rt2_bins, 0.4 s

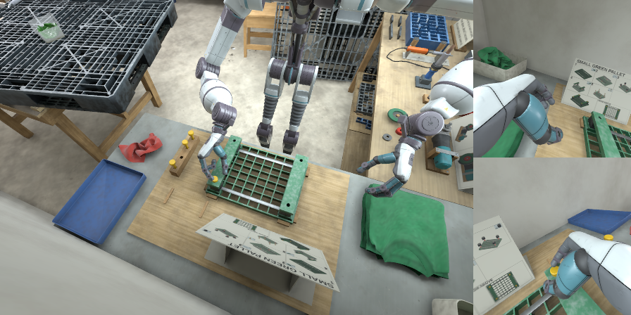R 673 -129 914, 52 53 -67, 71 -71 -2, 21, tips 22 29 153, 22 88 156, 9 54 93. L 543 414 992, 32 -63 -71, -89 -46 1, 60, tips 21 -18 153, 30 -98 155, 6 -99 155. Base. Camera 1027 136 1726, -48 -23 -85, -37 93 -5

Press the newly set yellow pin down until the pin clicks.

0 135 120 119 127 127 128 210 128 128 128 131 123 127 128 128 128 128 128 128 128 128 128 125 128 128 128 128 128 128 128 128 128 128 128 128
